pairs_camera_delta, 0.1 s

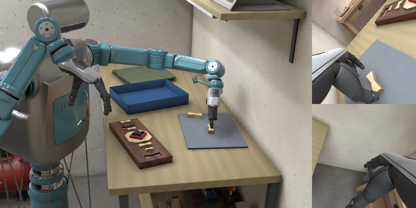R -183 4 1121, -1 92 38, 91 16 -38, 96, tips 15 -12 123, 21 106 124, 4 106 125. L 227 72 1697, -1 93 36, 5 -36 93, 44, tips 15 -6 124, 15 -87 125, 6 -44 74. Base. Camera 1588, 1 -92 -38

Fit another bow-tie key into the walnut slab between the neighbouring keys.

R: position x=+0 y=+0 z=+0 | L: position x=+0 y=+6 z=+2 rotation rx=+0.5 ry=+0.2 rz=-0.5 grip=-1 thumb thumb_x=+0 thumb_y=+0 thumb_z=+0 index index_x=+0 index_y=+0 index_z=+0 middle middle_x=+0 middle_y=+0 middle_z=+0
